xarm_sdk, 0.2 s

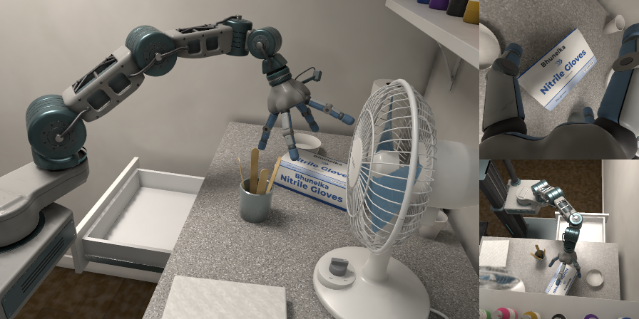R 424 -597 422, -15 -49 -86, -96 28 0, 160, tips 0 -93 158, 124 0 138, 0 93 158, -124 0 138. Camera -472 -535 844, 87 10 -49, 15 -99 7
arm.set_servo_cartesian([424.1, -596.6, 421.8, 179.9, -30.9, -106.2])
arm.set_gripper_position(850)
arm.move_thumb(0.0, -93.3, 157.5)
arm.move_index(123.9, 0.0, 137.8)
arm.move_middle(0.0, 93.2, 157.6)
arm.move_ring(-123.9, 0.0, 137.8)

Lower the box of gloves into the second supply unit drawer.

arm.set_servo_cartesian([421.0, -607.8, 401.3, 180.2, -29.4, -106.1])
arm.move_thumb(0.0, -93.3, 157.6)
arm.move_index(123.7, 0.0, 138.5)
arm.move_middle(0.0, 93.1, 157.6)
arm.move_ring(-123.7, 0.0, 138.5)
